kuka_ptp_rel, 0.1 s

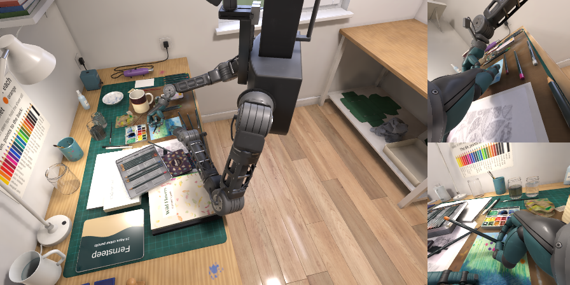R joints 37 28 -49 76 86 -43 7, 580 -35 764, -27 65 -71, 92 38 -1, 0, tips 18 36 106, 19 53 107, 6 45 62, -10 44 56. L joints 8 29 -48 114 14 -45 14, 424 -3 724, 19 -18 -97, -70 66 -26, 22, tips 55 -104 75, 24 -135 107, 4 -147 108, -15 -136 106. Torso joints 370. Base. Camera 23 804 1678, 18 -64 -75, -98 -22 -5

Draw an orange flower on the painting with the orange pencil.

R: PTP_REL {A1 0.00, A2 0.03, A3 0.08, A4 -0.07, A5 0.12, A6 -0.07, A7 -0.15}
L: GRIP(6.6)
